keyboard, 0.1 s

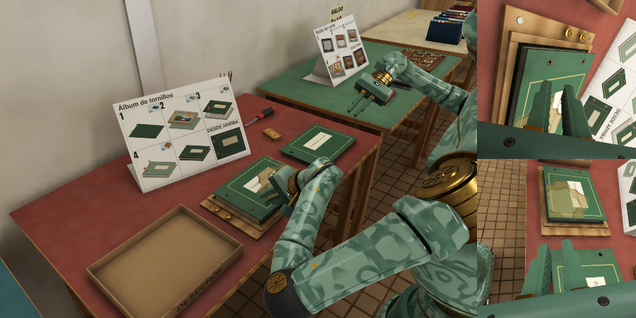R 358 525 1011, -68 55 -48, -71 -37 59, 14. L 58 631 717, -56 69 46, -55 -72 42, 13. Base. Camera 1554, -2 57 82, 100 3 0

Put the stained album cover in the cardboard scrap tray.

L> d4 s1 i1 e1 j2
